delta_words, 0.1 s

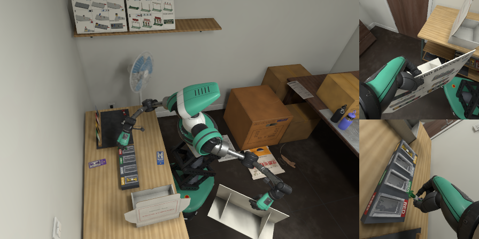R -319 1427 1078, -34 94 3, -7 1 -100, 3, tips 15 33 124, 17 57 126, 7 45 63, -10 42 56, -22 42 51. L 526 1325 652, -29 83 48, 52 -28 81, 0, tips 15 -40 124, 20 -52 126, 4 -52 125, -13 -50 121, -27 -48 109. Base. Camera 1553, 5 71 70, 100 -7 0

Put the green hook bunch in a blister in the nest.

R right 36 down 6 near 30 ccw 11 close 3t501509498i501490497m500500500r500501500l500500500 L up 1 tipaway 0t504472487i499520490m500502499r501503498l500501500 B500500500
